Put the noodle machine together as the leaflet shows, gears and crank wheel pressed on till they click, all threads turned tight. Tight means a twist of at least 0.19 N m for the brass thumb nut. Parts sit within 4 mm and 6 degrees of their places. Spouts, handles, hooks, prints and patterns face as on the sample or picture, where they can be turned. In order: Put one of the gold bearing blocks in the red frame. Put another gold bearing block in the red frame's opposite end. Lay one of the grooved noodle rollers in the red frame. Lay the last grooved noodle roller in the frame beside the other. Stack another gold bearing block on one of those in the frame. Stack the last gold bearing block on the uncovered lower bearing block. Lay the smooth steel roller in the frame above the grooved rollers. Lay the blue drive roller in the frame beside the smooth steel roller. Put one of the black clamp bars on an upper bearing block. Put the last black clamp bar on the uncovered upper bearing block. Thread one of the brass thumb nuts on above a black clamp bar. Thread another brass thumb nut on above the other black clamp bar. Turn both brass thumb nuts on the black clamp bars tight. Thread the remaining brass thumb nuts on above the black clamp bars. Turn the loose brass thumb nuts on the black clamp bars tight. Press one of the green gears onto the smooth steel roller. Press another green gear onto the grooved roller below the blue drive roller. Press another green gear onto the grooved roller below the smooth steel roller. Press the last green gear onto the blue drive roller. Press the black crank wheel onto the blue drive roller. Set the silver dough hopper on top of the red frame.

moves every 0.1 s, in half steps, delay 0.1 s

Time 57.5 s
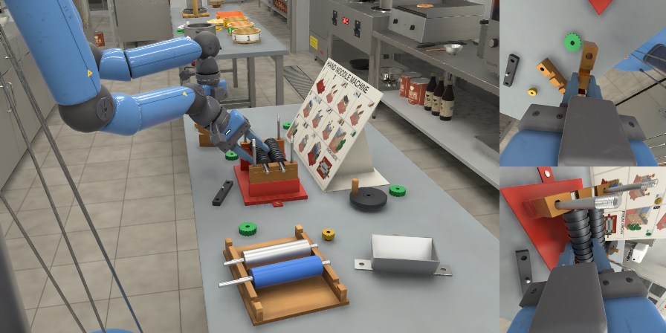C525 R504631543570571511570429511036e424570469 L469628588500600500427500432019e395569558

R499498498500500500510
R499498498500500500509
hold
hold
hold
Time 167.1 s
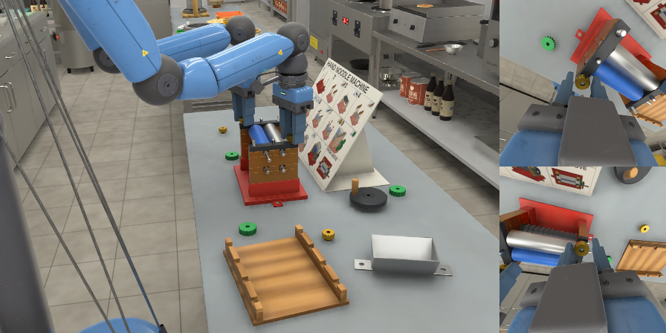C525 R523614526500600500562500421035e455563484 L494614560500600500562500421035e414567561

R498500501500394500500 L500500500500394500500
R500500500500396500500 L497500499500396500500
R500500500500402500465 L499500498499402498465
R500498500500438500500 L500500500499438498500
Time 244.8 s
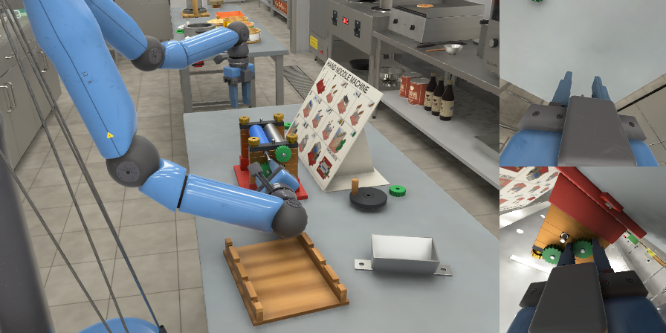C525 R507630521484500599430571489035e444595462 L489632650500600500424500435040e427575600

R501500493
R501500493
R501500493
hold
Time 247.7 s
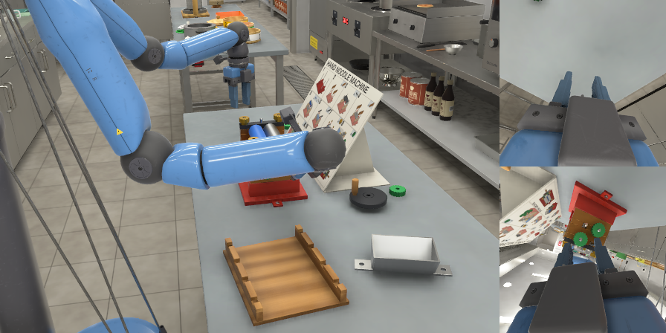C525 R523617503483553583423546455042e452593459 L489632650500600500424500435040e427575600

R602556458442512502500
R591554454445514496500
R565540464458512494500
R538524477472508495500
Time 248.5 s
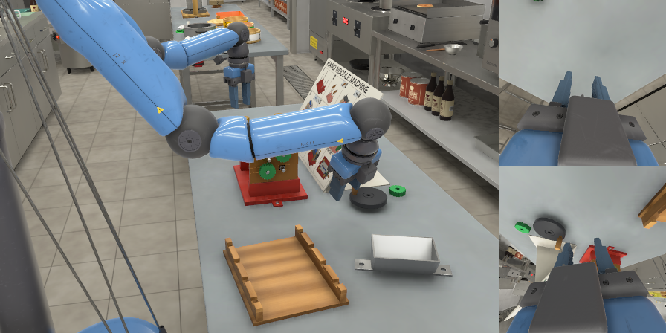C525 R548630491492587548417521449042e472582462 L489632650500600500424500435040e427575600

hold
hold
B503500500
B508500500
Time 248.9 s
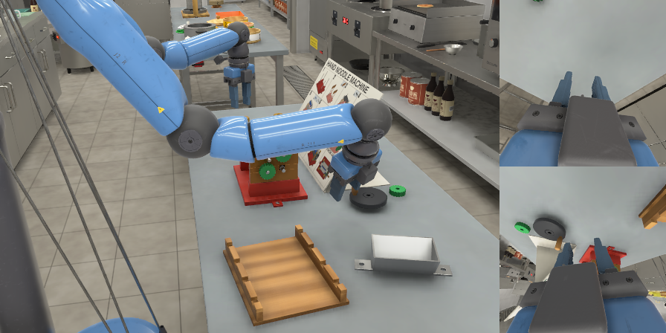C525 R548630491492587549417521449042e473582462 L489632650500600500424500435040e427575600

B513500500
B518500501
B523500501
B527500501
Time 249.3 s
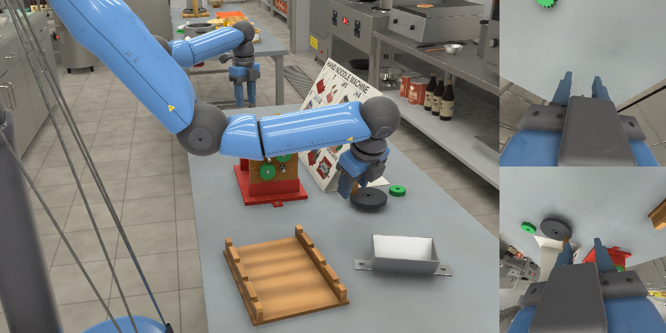C525 R554630494492587549417522448042e477582464 L494632652500600500424500435040e432575602

B529500501
B530501501
B530501501
B529500501
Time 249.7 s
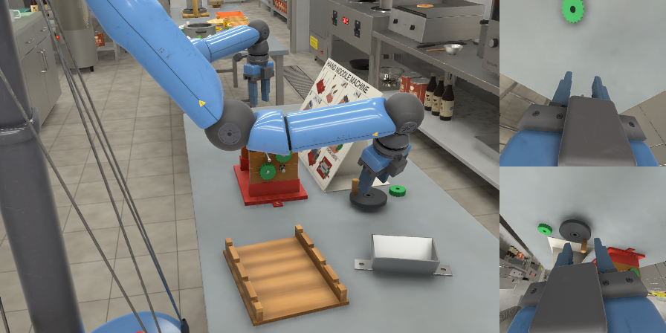C525 R566630499492587549417521448042e489582469 L506632658500600500424500435040e443575607

B526500501
B523500501
B518500500
B513500500
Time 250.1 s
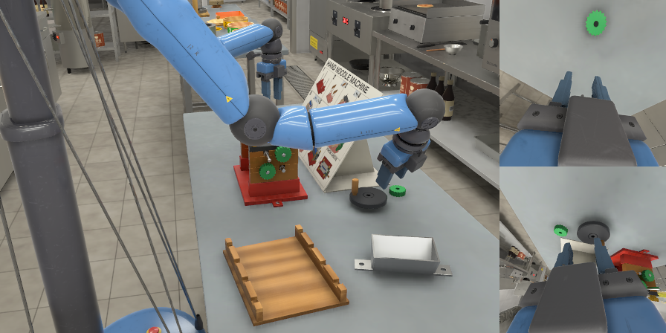C525 R577631504492587549417521448042e500582474 L517632663500600500424500434040e454575611

B508500500
hold
hold
R506492485499502494517 L503500489500500500520
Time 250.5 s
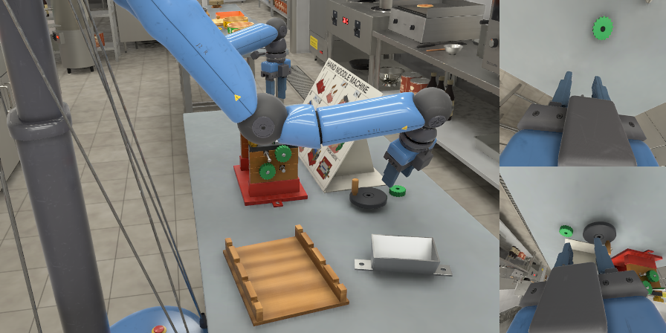C525 R579630505492587549417521448042e504582476 L519632664500600500424500434040e457575613

R517482473499506485500 L510502476
R540470453495510473500 L520504457
R564460438491514464500 L527508442
R587452443489516458500 L530510438
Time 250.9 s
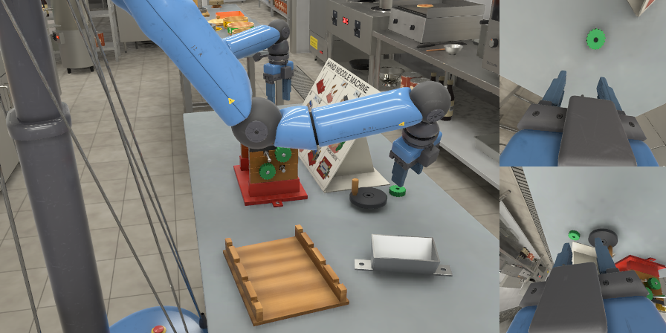C525 R585625497508589546418532452052e502583474 L522633657500600500424500434060e458576610

R606454460485516460500 L525512445
R615462494482516471500 L517518464
R611474528480514484500 L509526479
R589494563476514497500 L504524491
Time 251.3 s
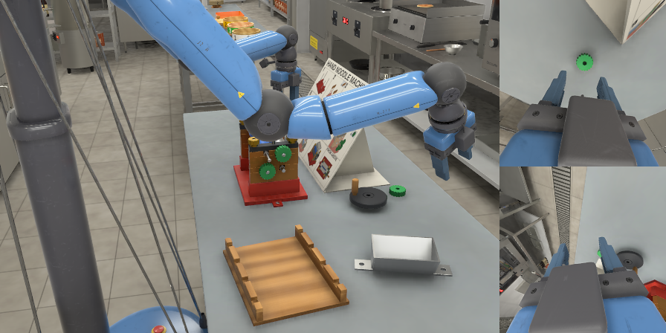C525 R608617492534588533423546456059e507579473 L527636646500600500425500434060e459578605

R556514586474512510500 L504516498
R497534591475510521500 L500508500
R442546582477508529500
R413552566482506530500
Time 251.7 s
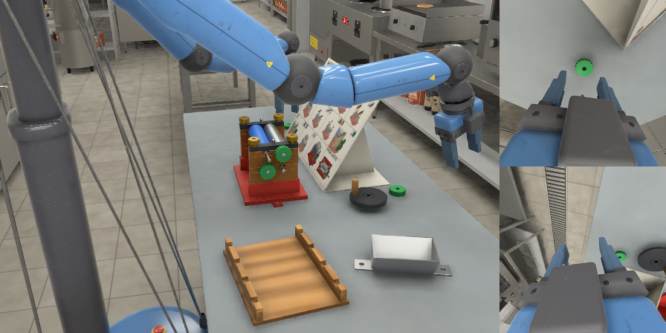C525 R615622509526596513415530456059e520566485 L528640646499600500424499434060e459578604

R408548553486504528500
R415548540488502525500
R430544530491502521500
R445538521494502515500
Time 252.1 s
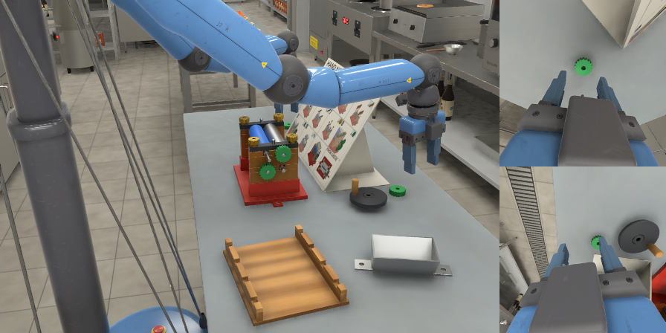C525 R596632519507600503411508456059e516568494 L527639645500600500424500434060e459578604

R460532515497500511500
R475524509499500507500
R487514505499500503500
hold
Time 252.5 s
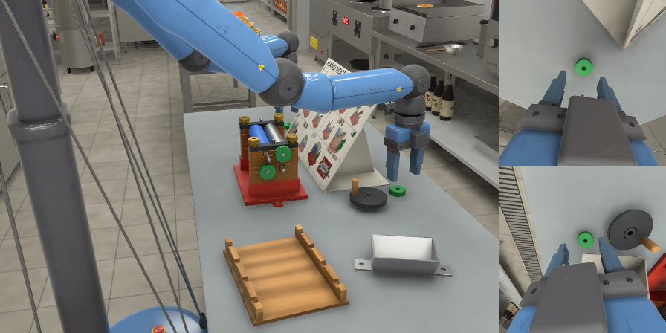C525 R589639522500600500410500457059e514570496 L527640646500600500424500434060e459578604

hold
hold
R500500500
hold
hold
R500498500
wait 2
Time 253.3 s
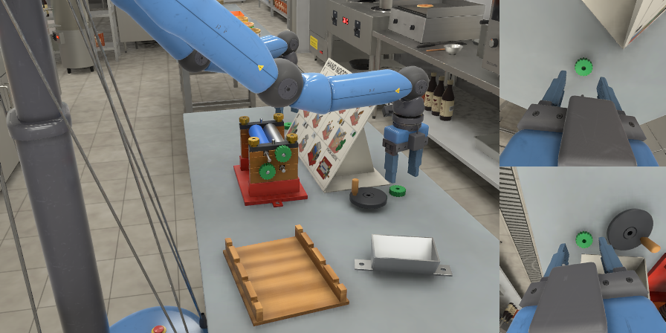C525 R588639523500600500410500456059e513571496 L527640646500600500424500434060e459578604

hold
hold
hold
L502498499
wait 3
R497512499500502500500 L500512500
R497524499 L500524500500502500500
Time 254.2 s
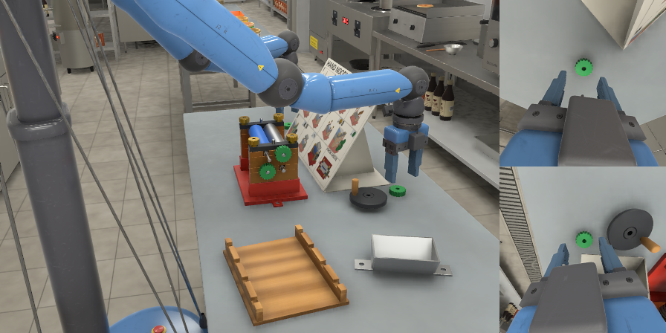C525 R588639523500600500410500456059e513570496 L528639645500600500424499434060e459578604

R499534498501502502500 L499534498
R499538498 L500540500502502499500
R499536498500502500500 L500536500
R500526500 L500526500
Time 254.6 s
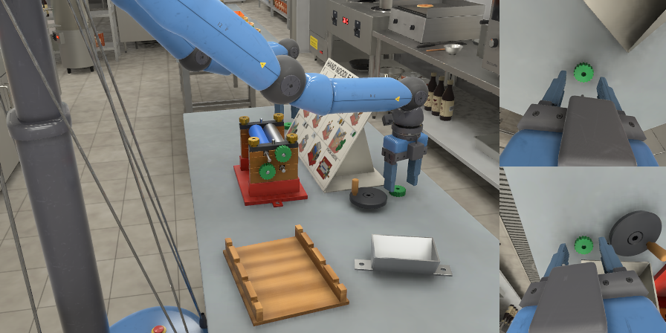C525 R588646522499600500409499458059e515569497 L528647645500600500424500435060e460578604

R500512500 L500512500
hold
hold
hold
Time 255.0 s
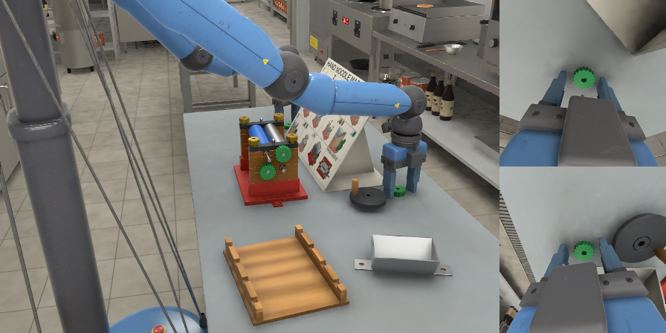C525 R588650522499600500409499458059e516567497 L528650645500600500423500436060e460577605

R500500500500500500460 L498500501500500500460
R500500500500500500460 L500500500500500500460
R500498500500500500460 L500500500500500500460
R498498501500500500460
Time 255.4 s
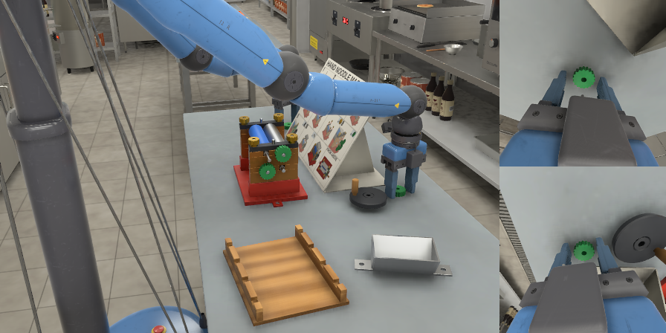C525 R588650522499600500409499458042e516567497 L528650645500600500423500436060e460577605

R498500501500500500463
L500498500500500500460
L500498500500500500463
hold
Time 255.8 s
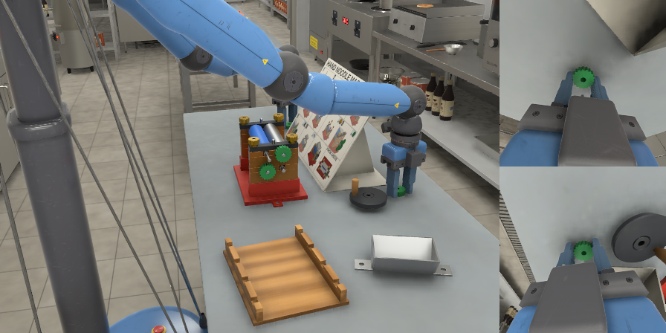C525 R588650522499600500409499458036e516567497 L528650645500600500423500436036e460577605

hold
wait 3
R499486498 L499488498
R504470498503498501500 L496474497
R523452496513490502500 L483458486510498501500
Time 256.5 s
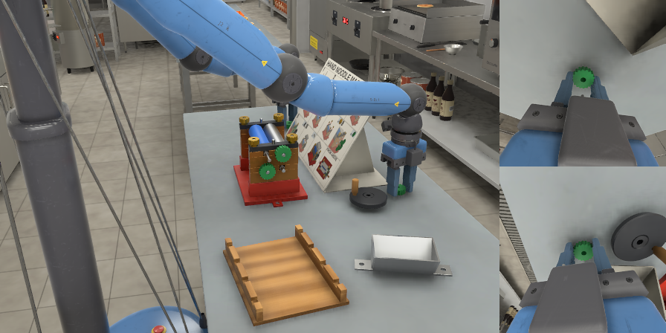C525 R588648522499600500409500458036e516568497 L528648645500600500423500436036e460578604

R541440491528482505500 L468448472523496504500
R533438473542478506500 L450450454538494507500
R511444453553478505500 L437454443548492508500
R471454447559480504500 L434460443547492506500
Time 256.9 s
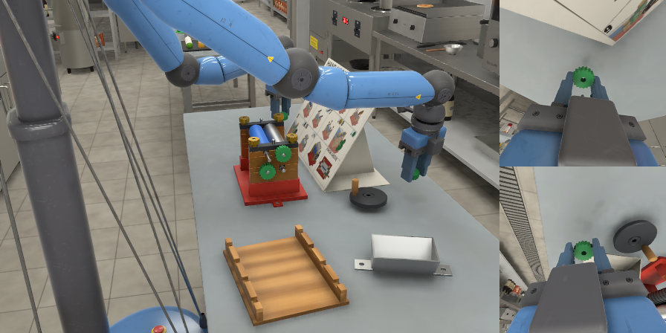C525 R595636519494597524416508447036e520565491 L520638639497598521426512434036e451586595

R435458451559484504500 L441464450541494505500
R406464462560488501500 L456474465530496504500
R394468474562490500500 L473484480520496503500
R393474484557490500500 L486494492510498501500
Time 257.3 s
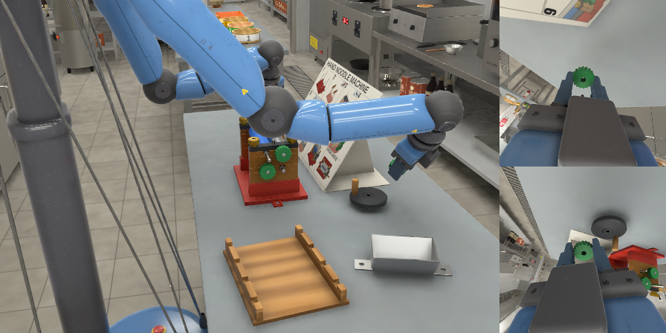C525 R580627508489577563422532447036e509578475 L509631629493588546428527437036e438594582

R403478489551492502500
R427486492538496502500
R454492495523498501500
R477496499512498500500
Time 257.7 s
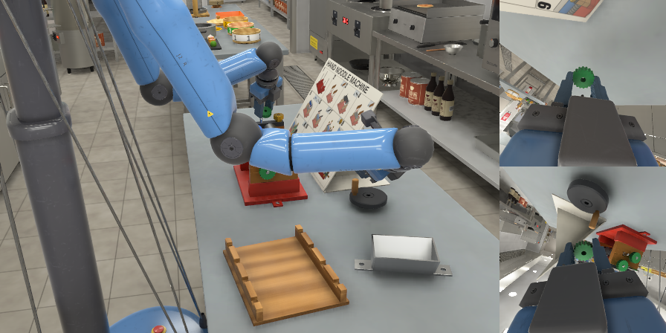C525 R562623506486552584424549457036e492589469 L508631628492587549428529437036e436595581

R491500500
hold
hold
hold
hold
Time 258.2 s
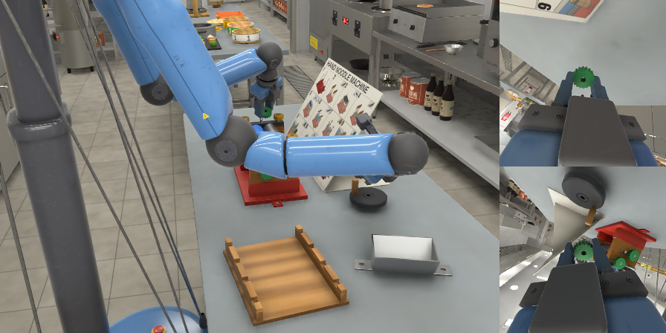C525 R560622506486550586424550458036e489590469 L508631628492587549428529437036e436595581

B499498500
B492493500
B481485500
B472479500
B468475501
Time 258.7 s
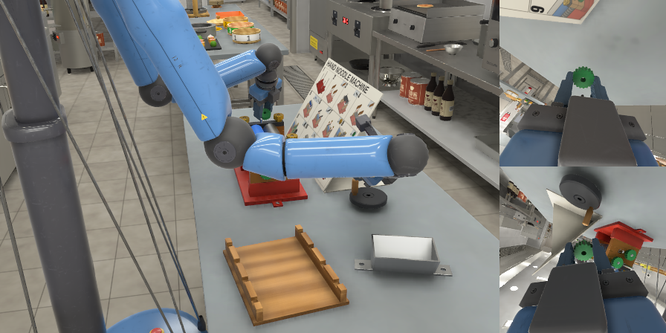C525 R558623503485550585424549458036e487590464 L506632625492587548428528437036e434595577

B468475501
B472478500
B481485500
B492494500
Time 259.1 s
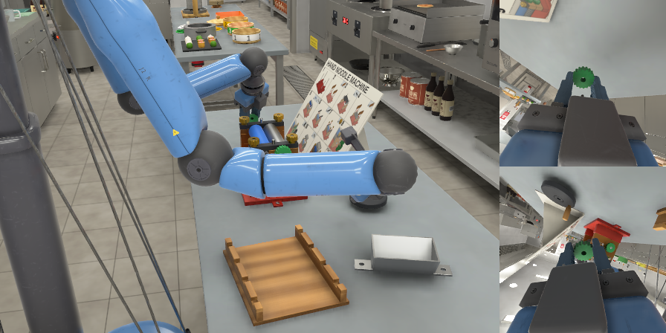C525 R548622485486549586424550459036e478590449 L496630608493587549428530437036e425595561

hold
hold
hold
hold
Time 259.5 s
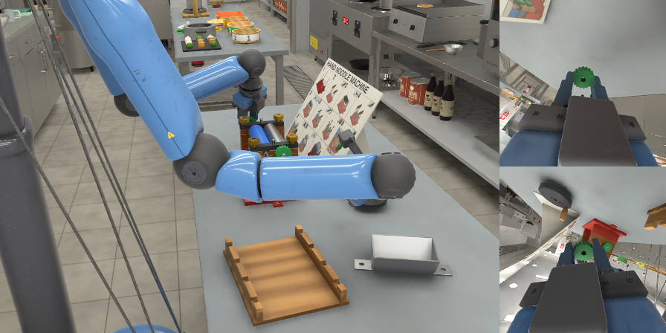C525 R548623485485550586424550458036e477590447 L496631607492587549428529437036e424595559

hold
hold
hold
hold
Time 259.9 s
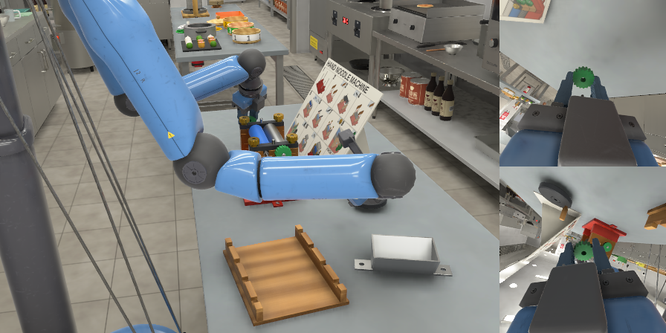C525 R547622484486550586424550458036e477590447 L495630606492587549428529437036e424595559

hold
R487504509508498498500 L503484496507500501500
R470510516517498498500 L503462489516498500500
R446518530532496496500 L506432483530496502500
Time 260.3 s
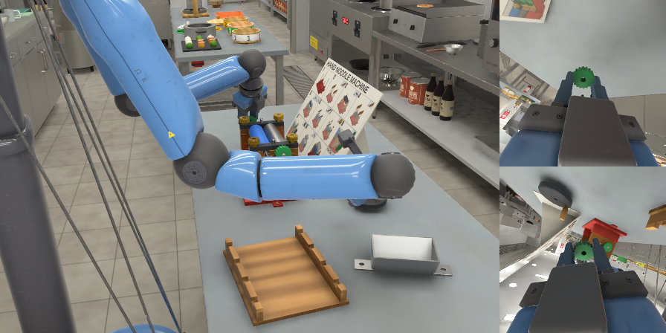C525 R547623485485548587425551459036e476590447 L496630607492586550428530438036e424595559

R425524541545496494500 L511406478543494504500
R422526545547496495500 L515392473549494503500
R432524542543496495500 L517388473551494502500
R444520535534498495500 L513396474547494502500
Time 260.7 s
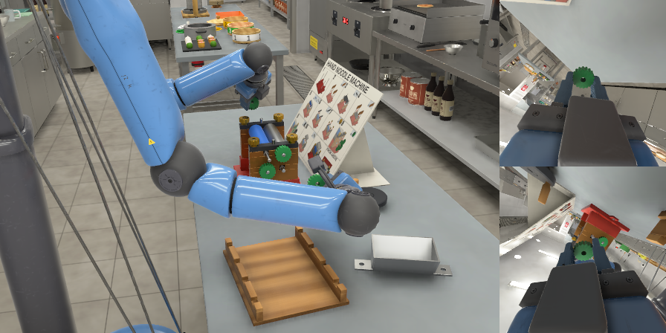C525 R532628493484521596428564474036e466594449 L498611602489568573429546446036e428593555

R455516527526500497500 L513410477540496503500
R472510520517500498500 L508428482533496502500
R483508514510500497500 L507444484526498502500
R490508508 L506464490517500502500
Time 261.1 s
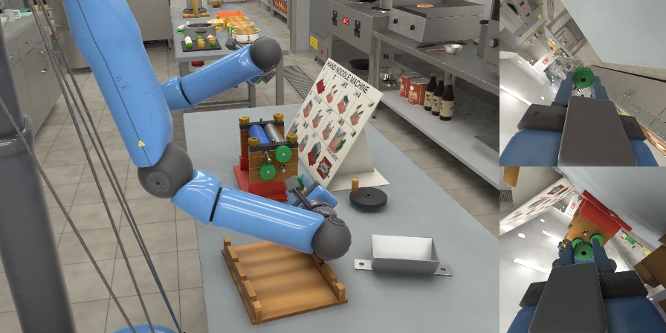C525 R523631500484505599430570485036e460596451 L500591597486543589430560460036e433591550

L508478493510500501500
L508490498
L504498500502500499500
R498506501
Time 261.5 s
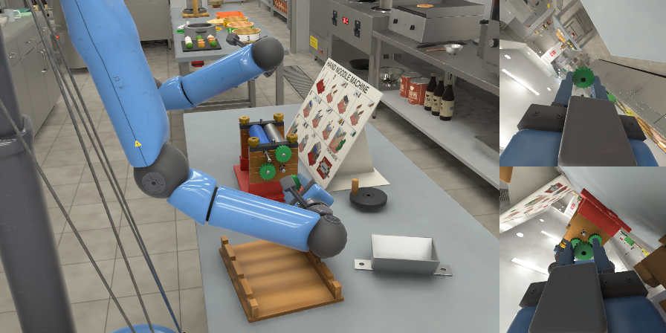C525 R522631501484505599431571485036e459596451 L501585595485534593430563466036e435591549

hold
hold
hold
hold
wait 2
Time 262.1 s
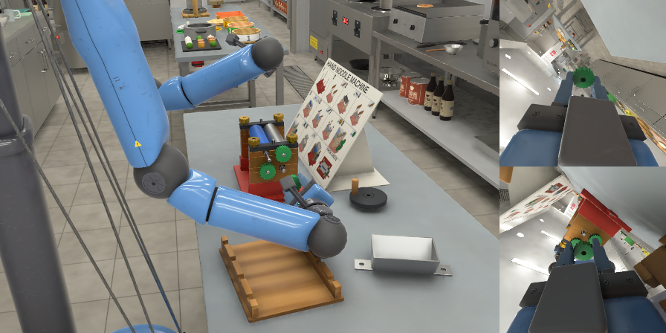C525 R522631501484505599431571485036e459596451 L501585595486534593431563466036e434591549

L506500499
hold
hold
hold
R495508516513498502500
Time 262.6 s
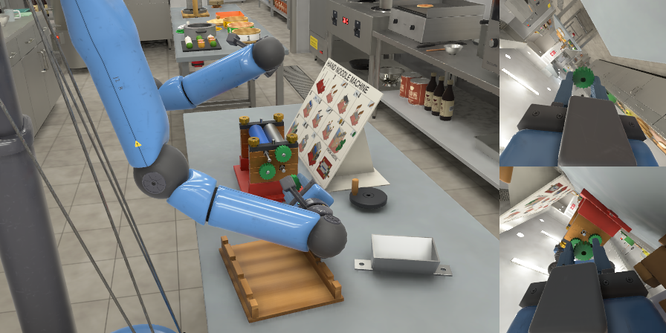C525 R522631501484505599431571485036e459596451 L501585595486534593431563466036e435591549

R491508534514498504500
R487510551515498503500
R484512559517498502500
R485514556
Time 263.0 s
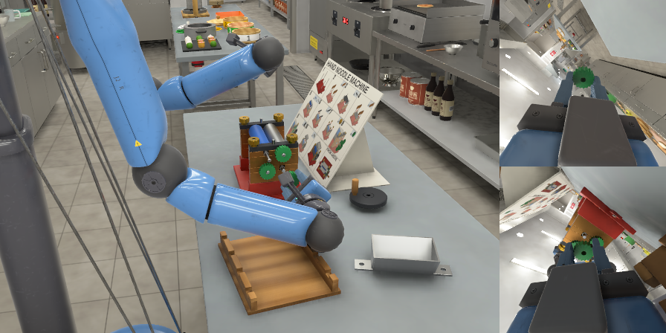C525 R521631507483505598431570485036e458596452 L501585595486534593431563466036e435591549

R487514546520500503500
R490514535
R490514528
R489514526
